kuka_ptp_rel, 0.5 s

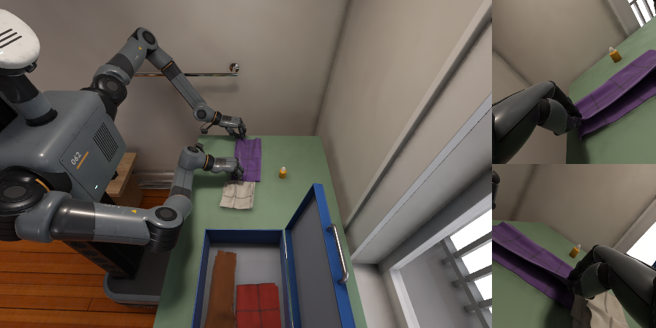R joints 68 10 -101 91 4 -84 120, 504 180 31, 39 10 -92, 92 2 39, 0, tips 15 40 124, 24 50 125, 6 50 125, -13 48 121. L joints 43 101 -95 108 -57 -29 156, 505 403 32, 40 1 -92, -92 -1 -40, 0, tips 16 -40 124, 24 -50 125, 6 -48 125, -13 -48 121. Torso joints 618. Base. Camera 585 -450 825, -5 65 -76, 100 5 -2

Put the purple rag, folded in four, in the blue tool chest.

R: PTP_REL {A1 -0.47, A2 -0.23, A3 -0.11, A4 0.96, A5 -0.43, A6 -1.28, A7 0.12}
R: GRIP(25.5)
R: SET_thumb({thumb_x -1.3, thumb_y -30.5, thumb_z 6.1})
R: SET_index({index_x 2.6, index_y 28.7, index_z 5.3})
R: SET_middle({middle_x 0.0, middle_y 24.1, middle_z 2.8})
R: SET_ring({ring_x -1.0, ring_y 16.8, ring_z -0.2})
L: PTP_REL {A1 -0.81, A2 1.08, A3 -0.18, A4 1.29, A5 -0.98, A6 -0.86, A7 0.56}
L: GRIP(25.9)
L: SET_thumb({thumb_x -1.6, thumb_y 30.2, thumb_z 6.0})
L: SET_index({index_x 3.2, index_y -29.2, index_z 5.8})
L: SET_middle({middle_x 0.0, middle_y -24.6, middle_z 2.8})
L: SET_ring({ring_x -1.1, ring_y -17.1, ring_z -0.3})
